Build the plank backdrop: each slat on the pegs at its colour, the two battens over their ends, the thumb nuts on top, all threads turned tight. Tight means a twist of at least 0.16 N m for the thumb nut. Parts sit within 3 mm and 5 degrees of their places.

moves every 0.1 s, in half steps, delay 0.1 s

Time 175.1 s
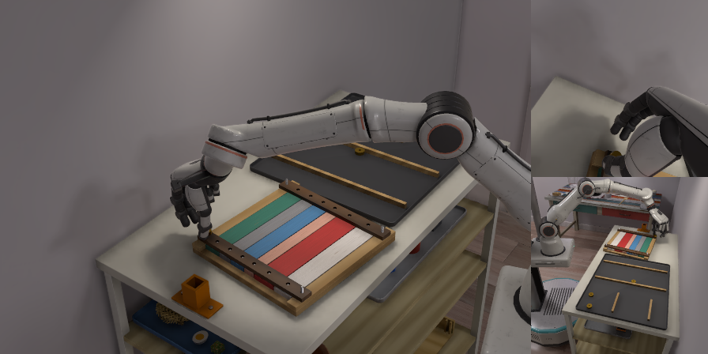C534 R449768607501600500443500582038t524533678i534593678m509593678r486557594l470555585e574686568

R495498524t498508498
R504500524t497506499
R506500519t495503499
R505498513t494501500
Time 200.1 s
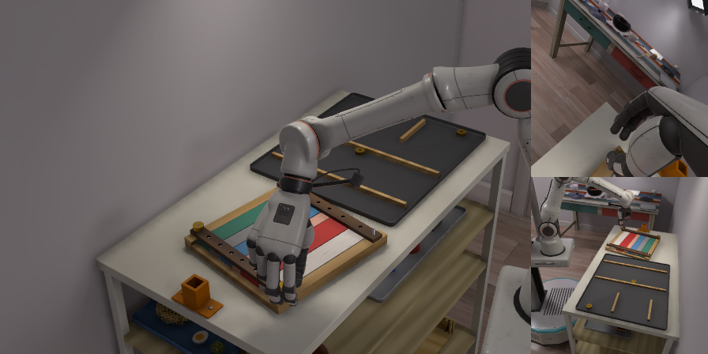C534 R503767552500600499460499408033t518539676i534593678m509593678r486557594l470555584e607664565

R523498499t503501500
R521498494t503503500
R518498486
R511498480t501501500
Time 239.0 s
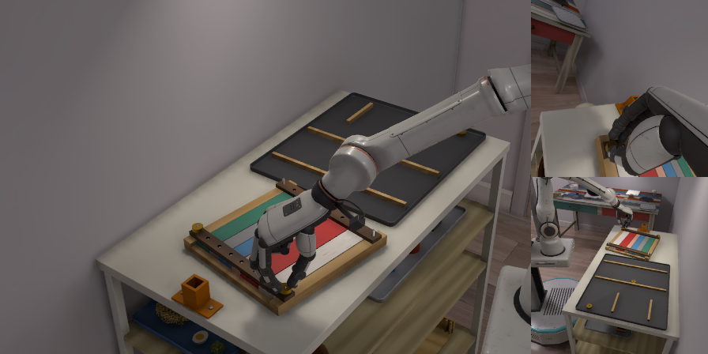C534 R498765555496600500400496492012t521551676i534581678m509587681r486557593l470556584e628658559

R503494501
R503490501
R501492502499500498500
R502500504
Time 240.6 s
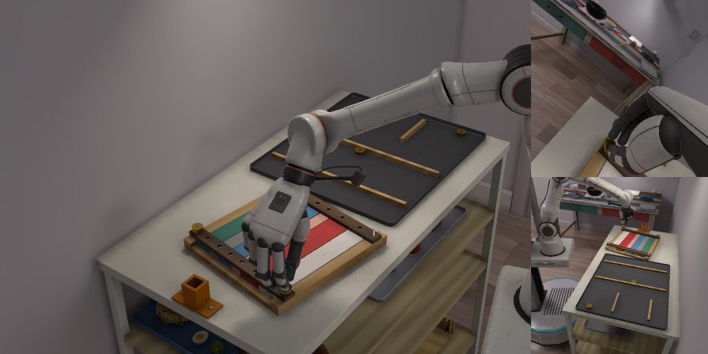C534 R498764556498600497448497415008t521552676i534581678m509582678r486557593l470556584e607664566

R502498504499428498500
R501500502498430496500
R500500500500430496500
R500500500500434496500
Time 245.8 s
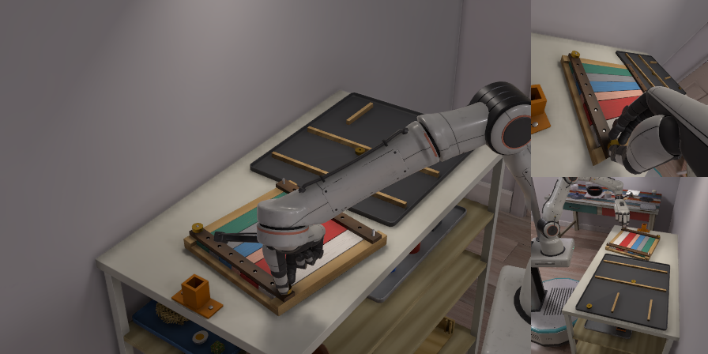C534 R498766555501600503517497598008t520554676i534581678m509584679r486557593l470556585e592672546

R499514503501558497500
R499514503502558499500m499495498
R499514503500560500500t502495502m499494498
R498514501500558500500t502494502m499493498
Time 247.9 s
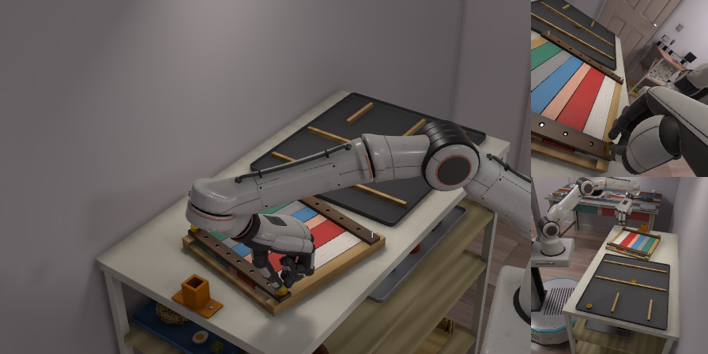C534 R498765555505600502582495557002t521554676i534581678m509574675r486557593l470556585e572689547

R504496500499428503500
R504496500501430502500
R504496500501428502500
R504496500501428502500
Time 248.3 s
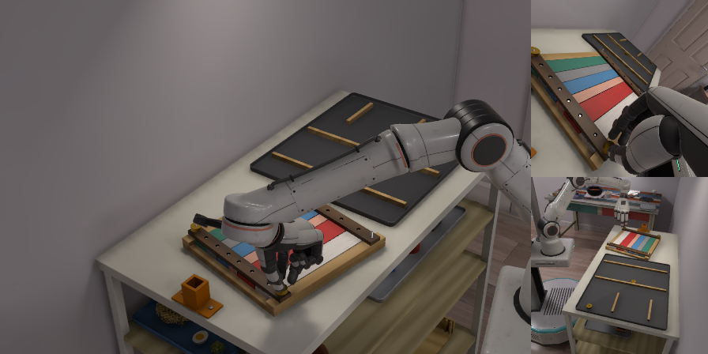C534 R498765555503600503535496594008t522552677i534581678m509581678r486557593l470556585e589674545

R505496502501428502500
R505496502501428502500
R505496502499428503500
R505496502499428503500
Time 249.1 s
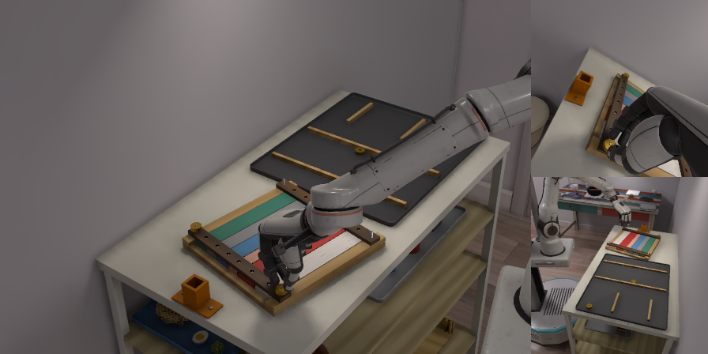C534 R498765555499600503437497577008t522552677i534581678m509581678r486557593l470556585e617661553

R504498505499432503500
R503496503497440503500
R503496503496454502500
R502496506498464501500
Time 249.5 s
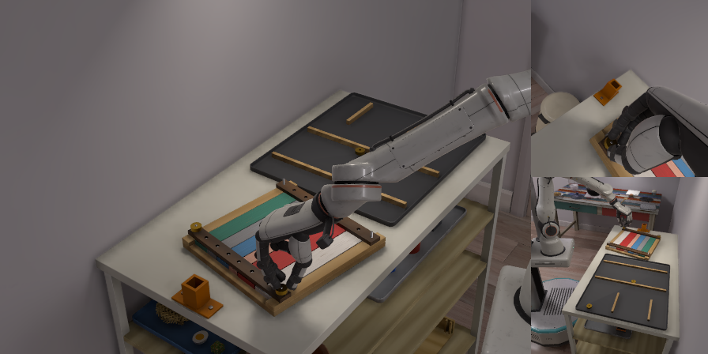C534 R499765555499600502407498536008t522552677i534581678m509581678r486557593l470556585e627659557

R502498504498466501500
R502498504498466501500
R502498504498468501500
R502498504498470501500
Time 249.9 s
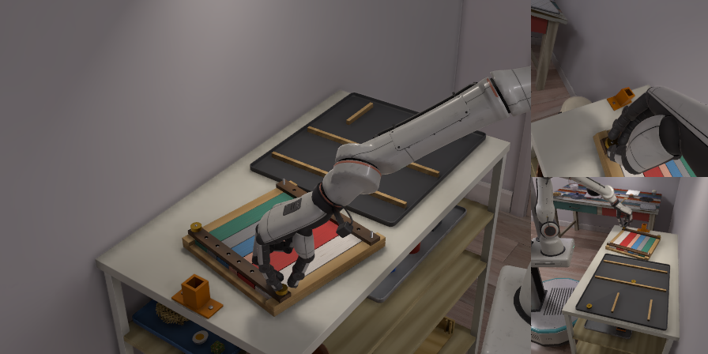C534 R499765555498600501400498510008t522552677i534581678m509581678r486557593l470556585e628658558

R503498501498468501500
R503498501498468501500
R501498502498468501500
R501498502498464501500
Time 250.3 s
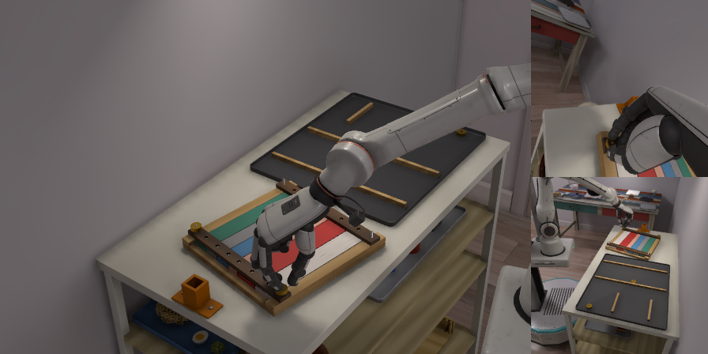C534 R499765555498600500401498486008t522552677i534581678m509581678r486557593l470556585e627658559

R501498502497460499500
R501498502497458499500
R501498502496450500500
R502498504496442500500
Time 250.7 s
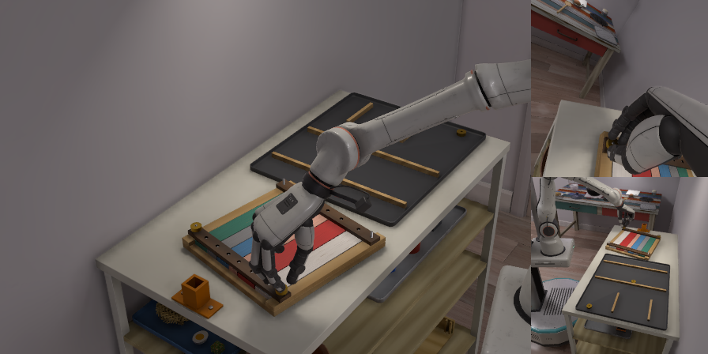C534 R499765556498600500410498457008t522552677i534581678m509581678r486557593l470556585e622659561

R500498504497434499500
R499498503497430499500
R501500502497430499500
R502500504497428497500
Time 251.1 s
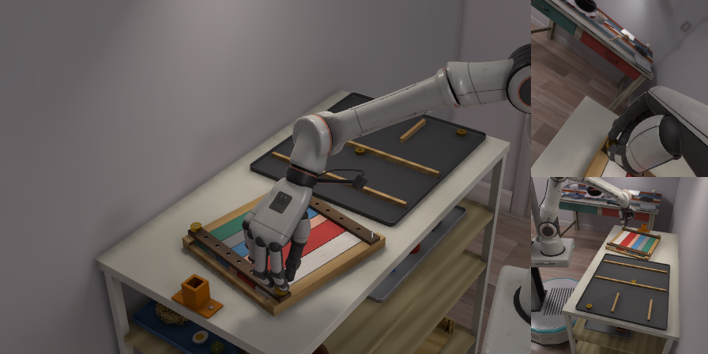C534 R498764556498600498446497416008t522552677i534581678m509581678r486557593l470556585e606664566

R502500504498428496500
R501500502498428496500
R501498502498428496500
R501498502500428496500
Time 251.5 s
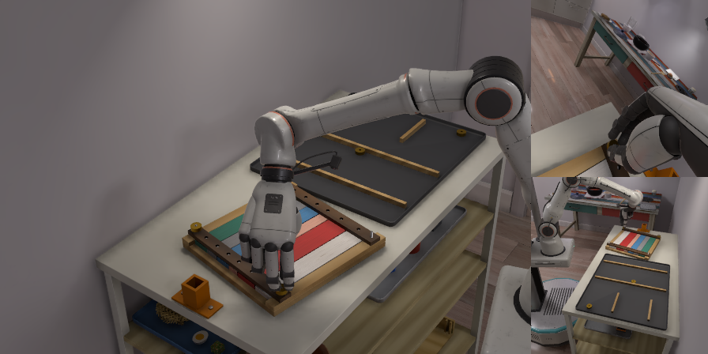C534 R498764556499600497491497400008t522552677i534581678m509581678r486557593l470556585e593671569

R500500500500438496500
R502500499500456496500
R503506501500474496500
R503512501
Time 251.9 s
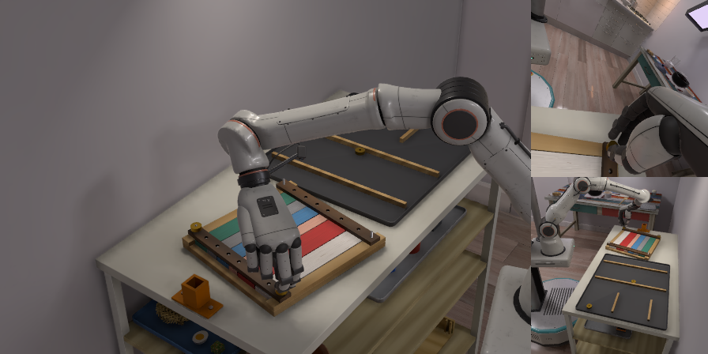C534 R498764556501600496536496407008t522552677i534581678m509581678r486557593l470556585e580680569

R503516503501502497500
R503516503502506499500
R504518505502514499500m500502501
R502516506502524499500
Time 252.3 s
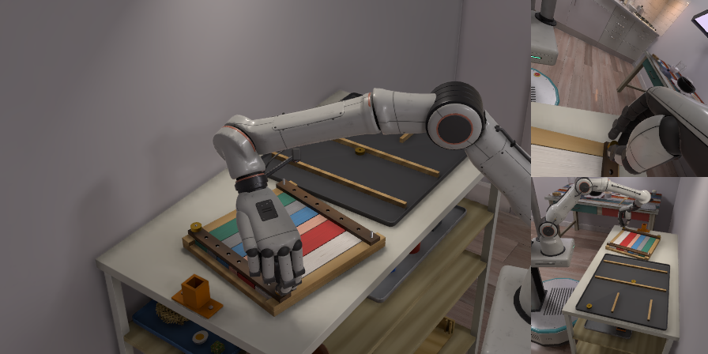C534 R498766555502600496538496408007t522552677i534581678m509579676r486557593l470556585e579682569

R505516507502538499500t499500500m501503503
R504516505501550497500
R505516507503556497500m501503504
R507516506504560498500t498500500m500504504
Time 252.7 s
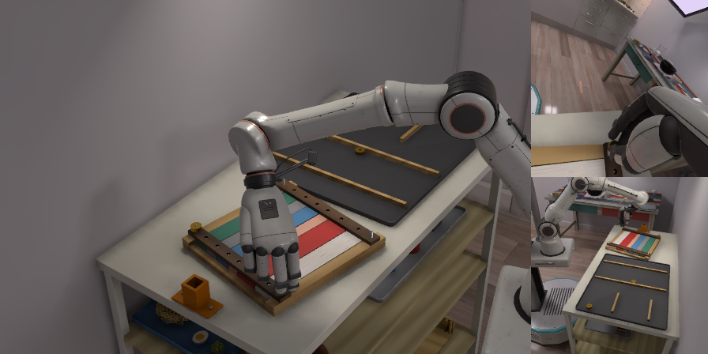C534 R498766555501600495513495401007t522552677i534581678m509580676r486557593l470556585e585676570

R507516506502560499500m500504504
R507516506502558499500
R507518506502558499500m500504505
R509518505504560498500t500499499m501505505
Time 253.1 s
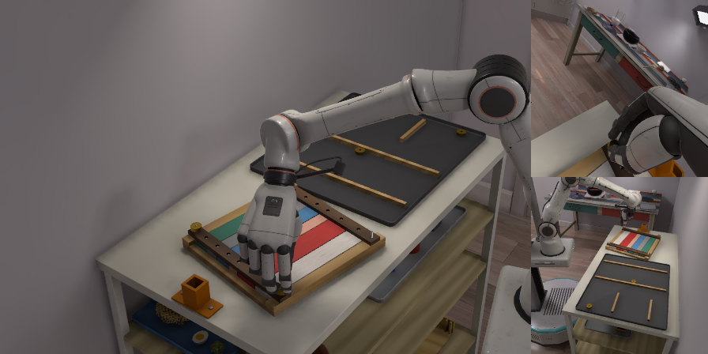C534 R498766555499600496463496407007t521552677i534581678m509580676r486557593l470556585e601666568

R509518505504560498500
R509518501501558497500m501507505
R509520501501558497500t501500501
R509520501501558497500m500508505
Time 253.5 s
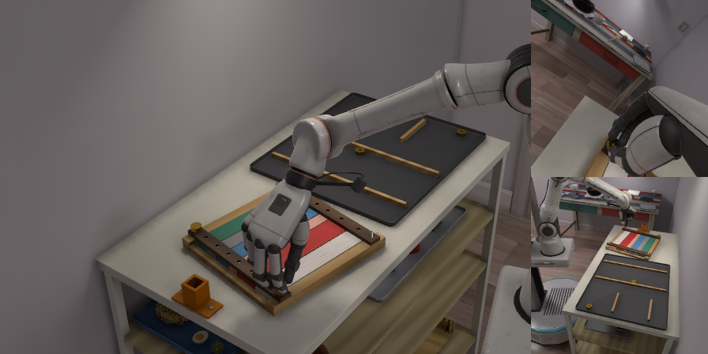C534 R498766556498600497430496428007t521551676i534581678m509579677r486557593l470556585e612662565

R507520501501554497500
R507520501503550497500m500509505
R507522501502546495500
R505520502501538497500m501510506
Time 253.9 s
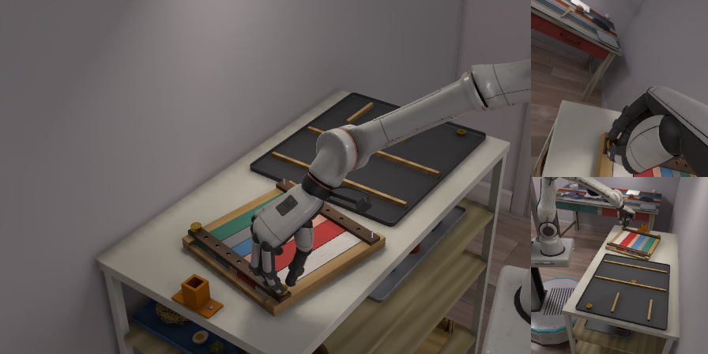C534 R498766555497600498407496463007t521551677i534581678m509578677r486557593l470556585e622659561

R505520502501532497500m501511506
R506522504500532496500
R506522504500532496500m500511506
R504522505501530497500m500512506
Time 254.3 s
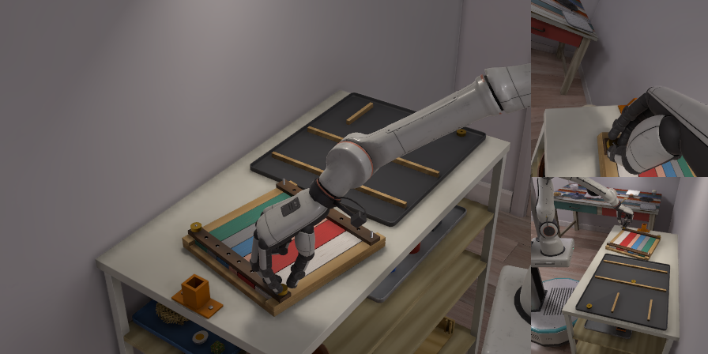C534 R498766555496600499401496489007t521551677i534581678m509579677r486557593l470556585e627659559

R504522505501528497500
R504522505500528496500m500513506
R504522505498530496500
R504522505498534496500m500514507
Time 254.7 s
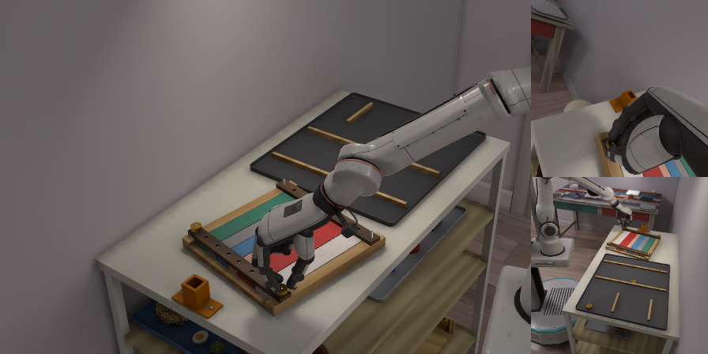C534 R498766555496600500401496510007t521551677i534581678m509579677r486557593l470556585e628658558

R504520505500536496500m500515507
R504520505501540497500
R505520507501550497500m500515507
R504520505501556497500
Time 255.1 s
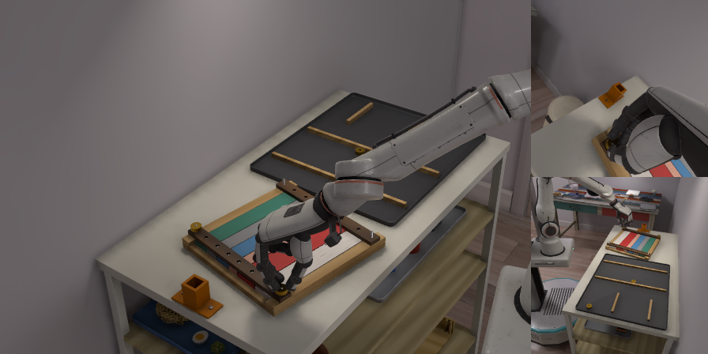C534 R498766554496600501407496536008t521551677i534581678m509580677r486557593l470556585e627659557

R502520504501558497500m501515507
R504520505500560496500
R504520505498560496500
R504520505499560498500m501515507
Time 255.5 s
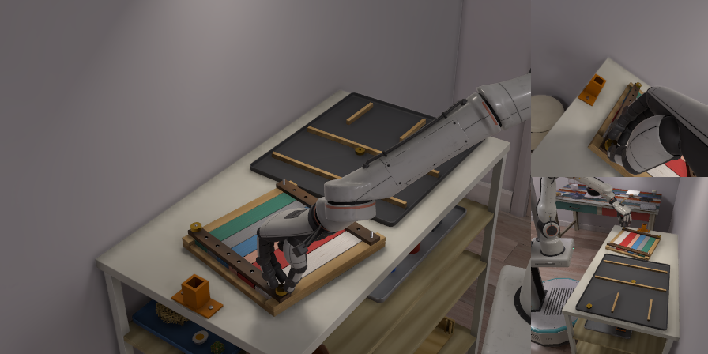C534 R498766554497600502430496572008t521551677i534581678m509580678r486557593l470556585e619660554

R504520505500560496500
R504520505500560496500m500515506
R504520505498560496500
R505520507498560496500m500516506
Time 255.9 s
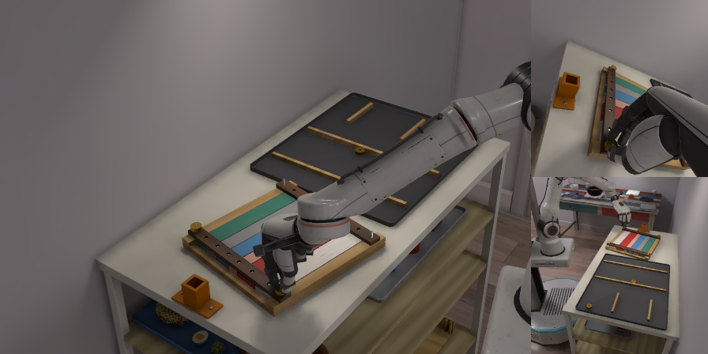C534 R498766554498600504468496595008t521551677i534581678m509581678r486557593l470556585e607664549

R505520507499560498500
R506518504499560498500
R506518504498558496500
R504518505500554496500m500510504
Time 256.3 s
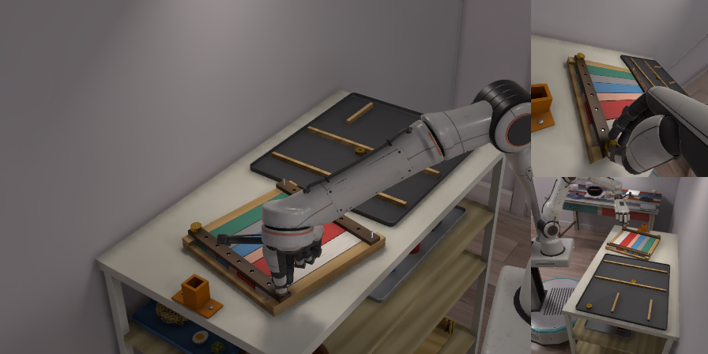C534 R497766554500600504512496599010t521551677i534581678m509584679r486557593l470556585e594671546

R502514506501532497500t501501500m500490496
Rm500487495
R504512505m500490496
Rt503501500i500501500
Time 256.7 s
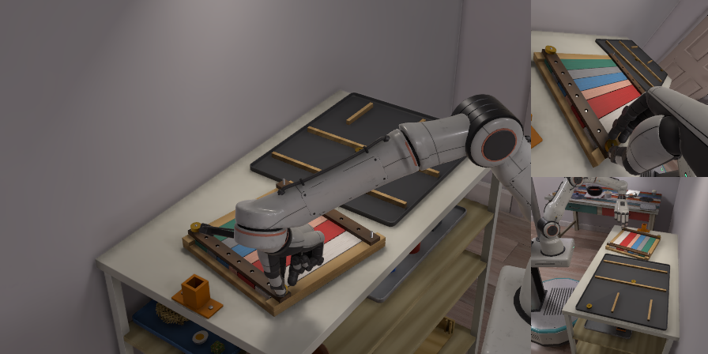C534 R498767554501600503536497593011t519551677i534581678m509586680r486557593l470556585e587676545

R504512505502508499500
R502512506502528499500t504501500
R502512506502548499500
R500512506501558497500t504502500
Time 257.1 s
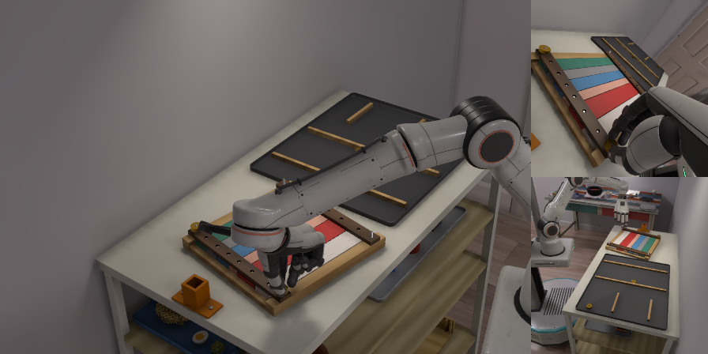C534 R498767554501600503544497590009t520551677i534582678m509582678r486557593l470556585e584678545

R500512506501560497500
R500512506501560497500i500499500
R503512507501558497500t504502500
R502512506501546497500
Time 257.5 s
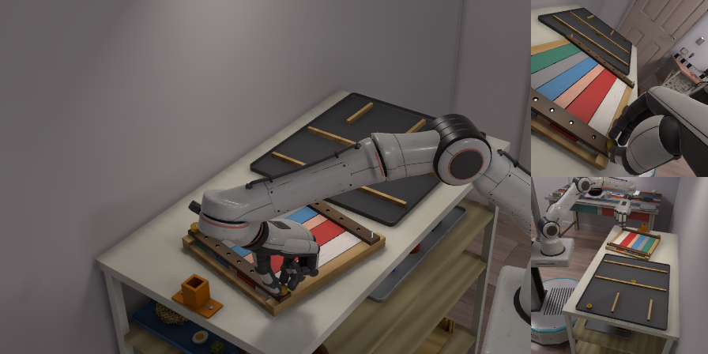C534 R497767554503600502578497562010t520551677i534582678m509582678r486557593l470556585e574687547

R502512506501532497500t505503499
R504512505501518497500
hold
Rt504503500
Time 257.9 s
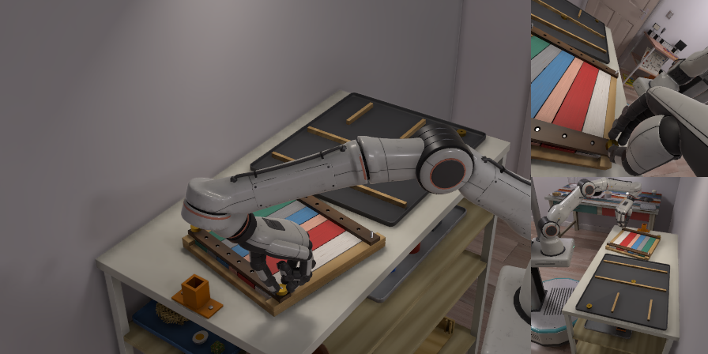C534 R497767554503600501591496541009t521551676i534581678m509582678r486557593l470556585e569692549

hold
R505510507
R505500507502500499500t504504500
R504492505
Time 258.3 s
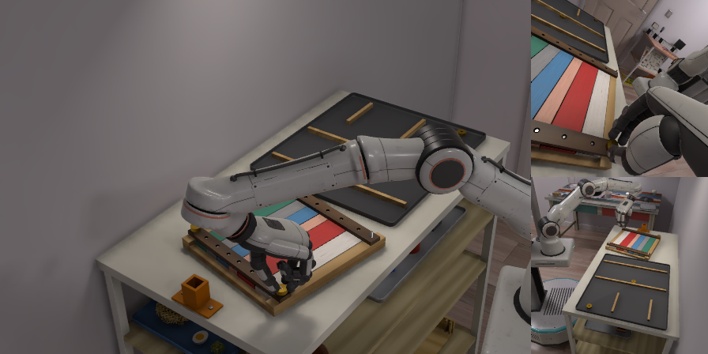C534 R497767555503600501591497541010t522551677i534581678m509582678r486557593l470556585e569692549

R499490503
R494492500502498499500t500501500
R497496499502484499500t497498500
R502496499500466500500
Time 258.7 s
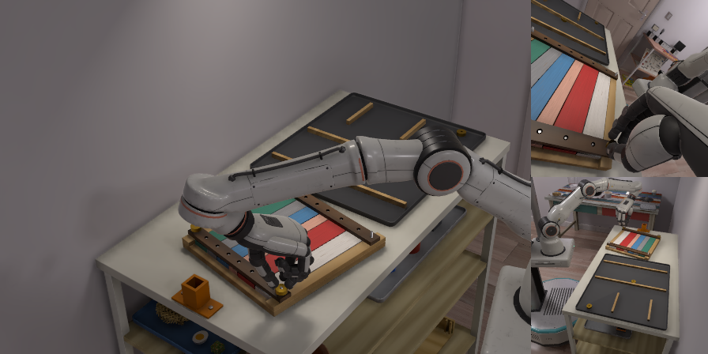C534 R496765555504600502590496543006t525554677i534581678m509582678r486557593l470556585e568693549

R504494500500448500500
R504496500500436500500t499499500
R504498498501428502500
R504496500501428502500
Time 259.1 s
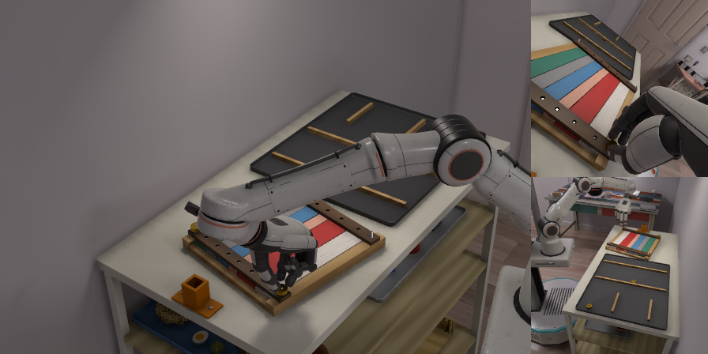C534 R496765555504600503565496576008t522552677i534581678m509582678r486557593l470556585e575686546

R504496500501428502500
R504496500501428502500
R504496500501428502500
R505496502499428503500
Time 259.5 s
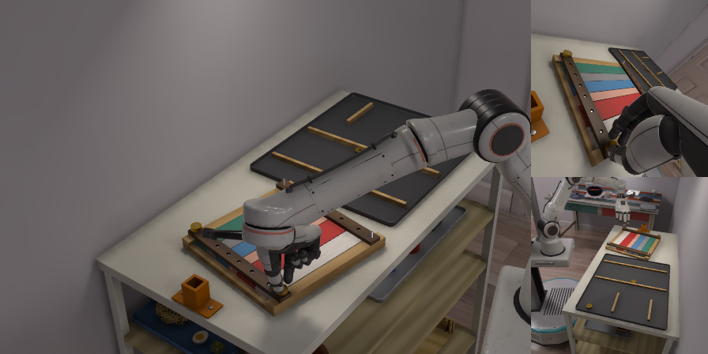C534 R496765554502600504515496599008t522552677i534581678m509582678r486557593l470556585e590674545

R505496502498428501500
R505496502501428502500
R505496502499428503500
R505496502499428503500
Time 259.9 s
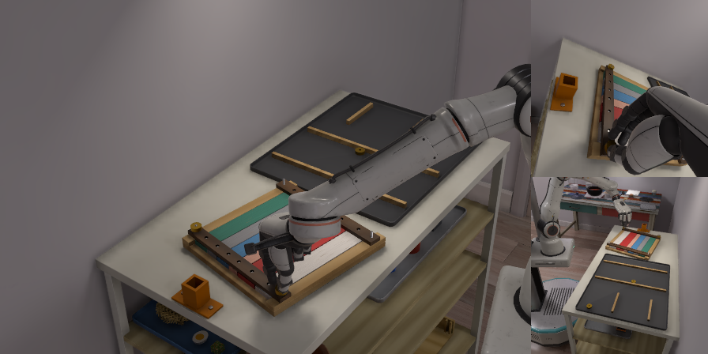C534 R497765554500600503460497592008t522552677i534581678m509582678r486557593l470556585e606664549

R504496505499428503500
R503498503499430503500
R503498503498432501500
R506498504498436501500
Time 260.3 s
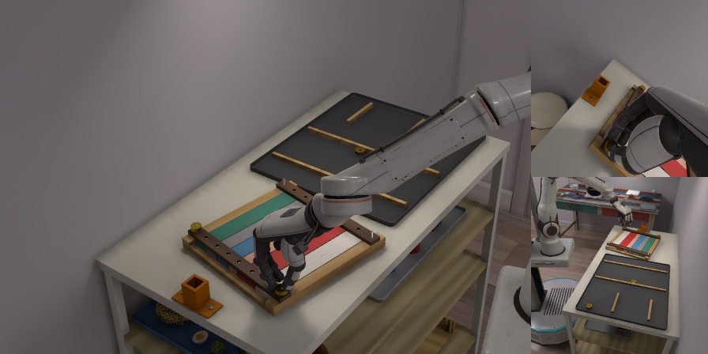C534 R497765554499600502418498557008t522552677i534581678m509582678r486557593l470556585e620660555

R504496505497448503500
R502496504497460503500
R502498504498464501500
R502498504498466501500
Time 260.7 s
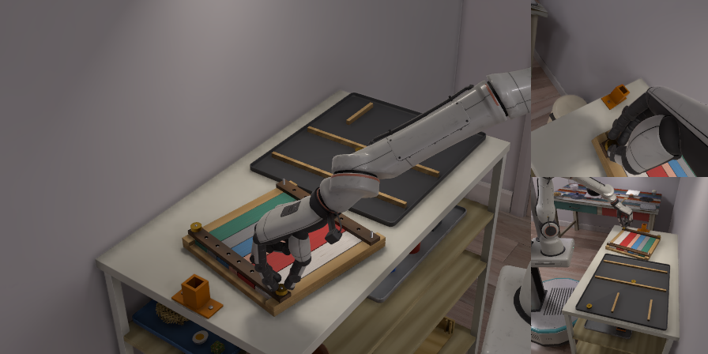C534 R497765554498600501403498522008t522552677i534581678m509582678r486557593l470556585e626659558

R502496504498468501500
R502496504498468501500
R501498502496468502500
R501498502496470502500
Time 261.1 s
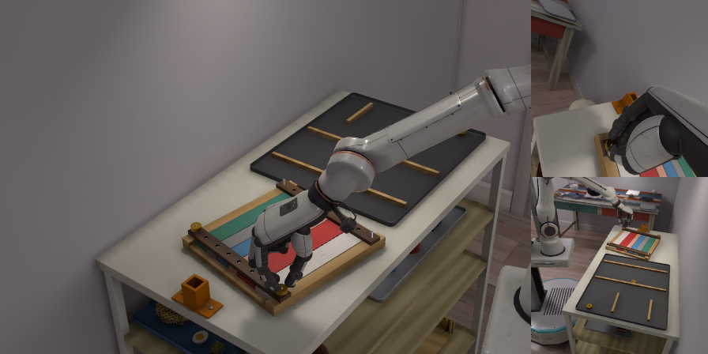C534 R497765555498600501400498497008t522552677i534581678m509582678r486557593l470556585e627659559

R501498502498468501500
R503498501498464501500
R503498501497462499500
R501498502497462499500
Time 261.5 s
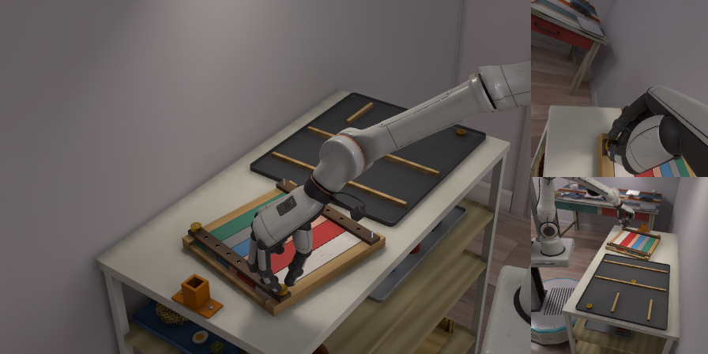C534 R497765555498600500404498472008t522552677i534581678m509582678r486557593l470556585e624659560

R499498503497456499500
R501498502498444501500
R502498504496438502500
R502498504497434499500
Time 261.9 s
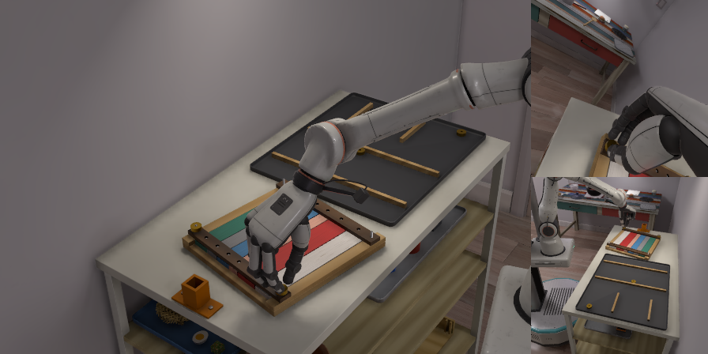C534 R497765555498600499422498438008t522552677i534581678m509582678r486557593l470556585e617660562

R499498503497430497500
R499498503497428497500
R502500504498428496500
R502500504498428496500
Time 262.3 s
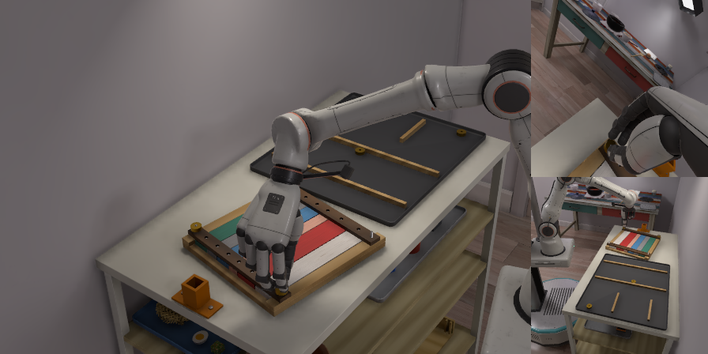C534 R497765555499600497464497407008t522552677i534581678m509582678r486557593l470556585e602666567

R501500502498428496500
R501500502500428496500
R502500499500432496500
R502500499500446496500
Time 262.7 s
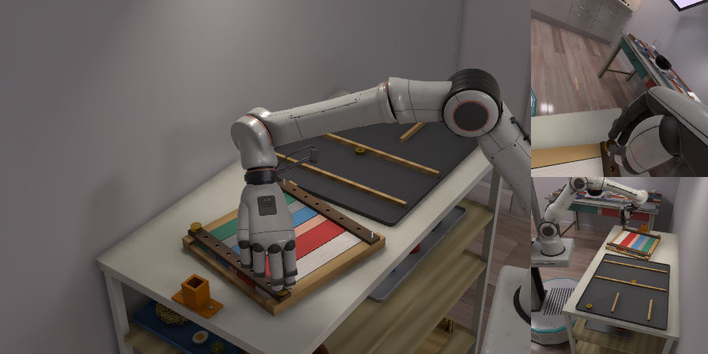C534 R496765555500600497519497402008t522552677i534581678m509582678r486557593l470556585e586676570

R501502502500464496500
R503508501501484497500
R503516501
R503516503501504497500
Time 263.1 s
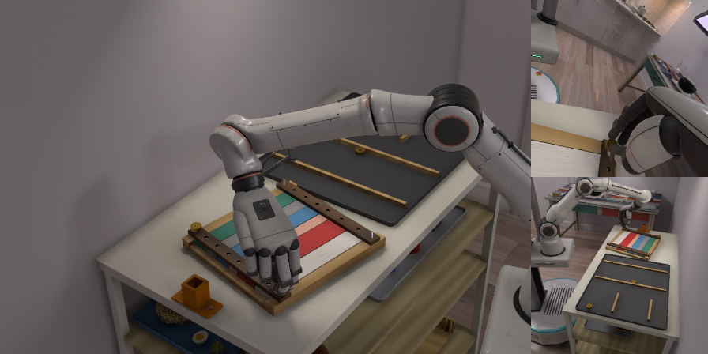C534 R496766555502600496540496409008t522552677i534581678m509581677r486557593l470556585e577683569

R503518503501510497500
R504516505502520499500
R504516505502530499500t499500500
R504516505502544499500m500503503
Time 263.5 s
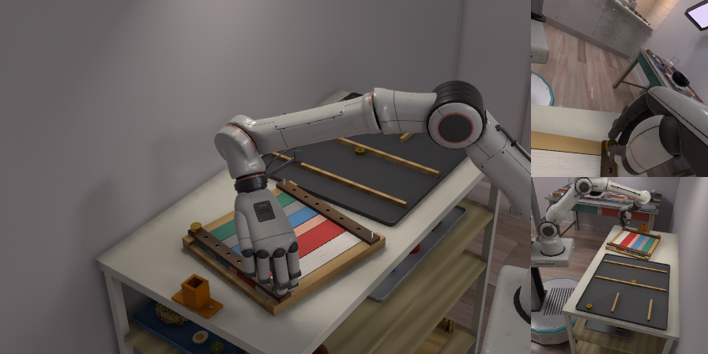C534 R496767555502600496530496405007t522551677i534581678m509580676r486557593l470556585e579681569

R505516507502554499500
R505516507502558499500m500504504
R506516504502558499500
R506516504502558499500m500504505
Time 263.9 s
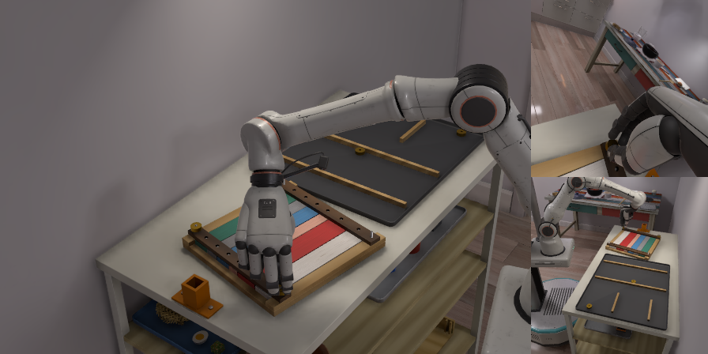C534 R496767555501600496490496401007t522551677i534581678m509579676r486557593l470556585e589674570

R506516504502556499500m500505505
R506518504502558499500m500506505
R508518503502558499500t499501500m501507505
R508518503504558498500m501508505
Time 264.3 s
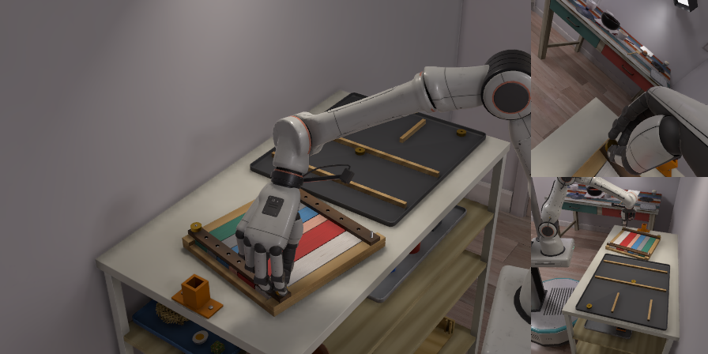C534 R496766555499600496449496414007t521551677i534581678m508578677r486557593l470556585e602666567

R507520501504558498500m501508505
R507520501502558499500m500509505
R507520501501556497500t500501499
R506520500501552497500m500510505
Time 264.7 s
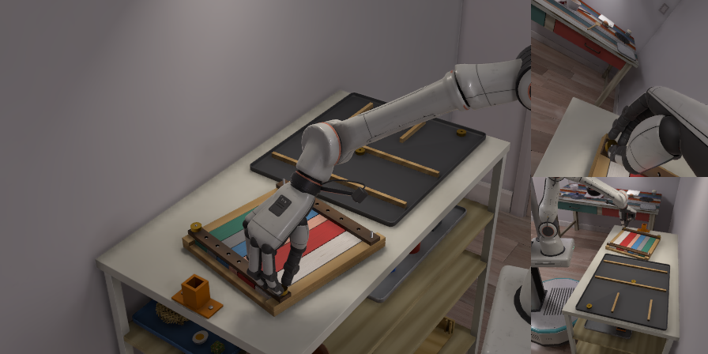C534 R497766555497600497417496444007t521552677i534581678m509579677r486557593l470556585e614661563

R506520500501548497500
R507520501501542497500t501500500m501511506
R507520501503536497500
R506522500503532497500m501511506
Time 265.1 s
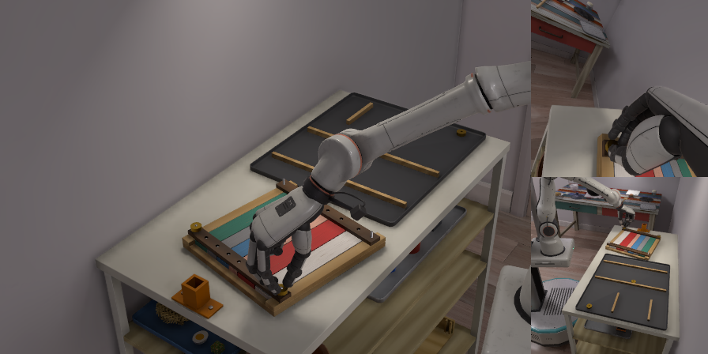C534 R497766555497600498403496475007t521552676i534581678m509580677r486557593l470556585e623659560

R506522500501532497500m501511506
R506522500500532496500
R504522500500530496500m500512507
R504522500501528497500
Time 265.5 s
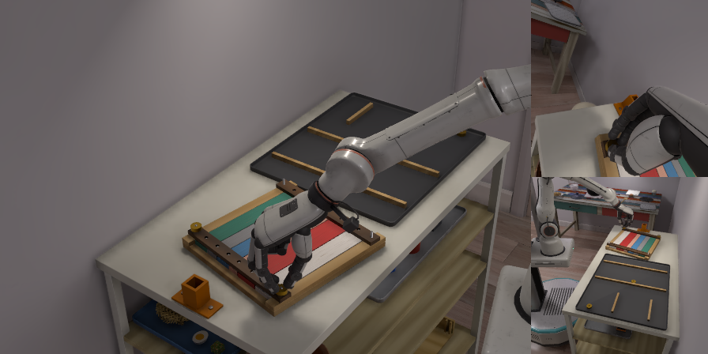C534 R497766555497600500400497499007t521552676i534581678m509580677r486557593l470556585e626659559

R505522502501530497500
R505522502498534496500m501513507
R505522502498534496500m501514507
R505522502500536496500
